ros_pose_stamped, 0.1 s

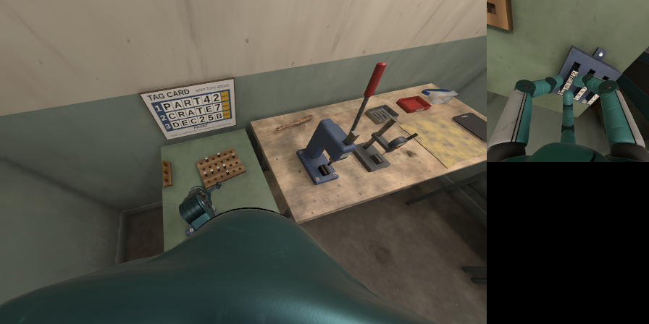R 278 203 92, -3 6 -100, -94 -33 1, 20, tips 0 -19 152, 16 9 152, -16 9 152. Base. Camera 99 9 788, 53 7 -84, 12 -99 0
pose: {position: {x: 0.2778, y: 0.2035, z: 0.0921}, orientation: {x: -0.816, y: 0.577, z: 0.030, w: 0.014}}
gripper: {position: 0.0202}
thumb: {thumb_x: 0.0000, thumb_y: -0.0186, thumb_z: 0.1521}
index: {index_x: 0.0159, index_y: 0.0092, index_z: 0.1521}
middle: {middle_x: -0.0159, middle_y: 0.0092, middle_z: 0.1521}
base: {forward: 0.0000, left: 0.0000, turn_left: 0.000}

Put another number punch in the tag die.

pose: {position: {x: 0.3334, y: 0.2162, z: 0.0915}, orientation: {x: -0.699, y: 0.713, z: 0.044, w: 0.022}}
gripper: {position: 0.0199}
thumb: {thumb_x: 0.0000, thumb_y: -0.0181, thumb_z: 0.1521}
index: {index_x: 0.0155, index_y: 0.0088, index_z: 0.1521}
middle: {middle_x: -0.0158, middle_y: 0.0095, middle_z: 0.1520}
base: {forward: 0.0000, left: -0.0001, turn_left: 0.000}
